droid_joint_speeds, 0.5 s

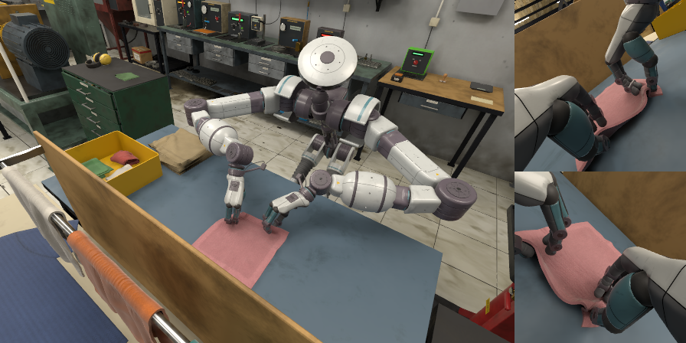R joints 119 41 -85 115 54 -68 55, 746 -19 23, 3 1 -100, 91 41 3, 20, tips 21 37 153, 29 78 155, 6 78 154. L joints 114 62 -89 133 22 -54 73, 706 125 34, 39 -15 -91, -86 31 -42, 16, tips 21 -39 153, 30 -76 154, 6 -76 154. Torso joints 267. Base. Camera 1312 462 825, -65 -45 -61, -60 80 5

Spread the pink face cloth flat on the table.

[0.00, 0.01, 0.00, 0.02, 0.01, -0.01, 0.00, 0.63, -0.001, -0.019, -0.001, 0.000, 0.011, 0.000, 0.000, 0.020, 0.000, 0.02, 0.03, 0.00, 0.06, 0.10, -0.06, -0.04, 0.80, 0.000, 0.008, 0.000, 0.000, -0.004, 0.000, 0.000, -0.004, 0.000, 0.000, 0.000, 0.000, 0.000]
